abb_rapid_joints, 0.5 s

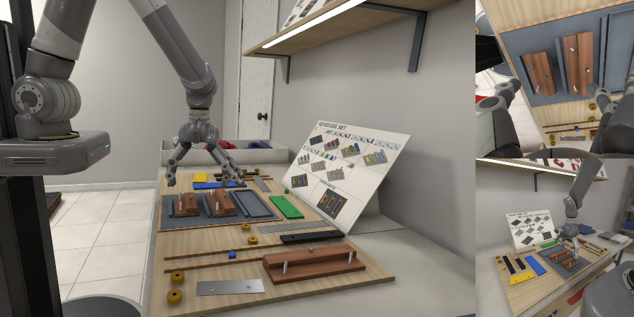R joints 11 16 3 129 -12 41 -9, 458 -58 103, -1 0 -100, 99 -15 -1, 130, tips 0 -79 176, 30 124 157, 0 75 178, -30 121 161. Torso joints 734. Base. Camera 449 -776 341, 16 96 -23, 99 -16 4
MoveAbsJ [10.8,16.4,2.7,128.7,-11.8,41.0,-9.3], vmax, fine, tool0;
g_MoveTo 130.0;
Set_thumb [0.0,-78.5,176.2];
Set_index [30.3,124.5,156.7];
Set_middle [0.0,74.8,178.0];
Set_ring [-30.3,120.6,160.6];
Set_torso [733.8];
Set_base [0.0,0.0,0.0];

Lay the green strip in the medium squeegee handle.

MoveAbsJ [4.4,21.4,-3.5,120.9,-9.5,44.1,17.4], vmax, fine, tool0;
g_MoveTo 95.7;
Set_thumb [0.0,-65.2,175.3];
Set_index [30.3,125.1,156.5];
Set_middle [0.0,51.4,178.0];
Set_ring [-30.3,124.9,156.4];
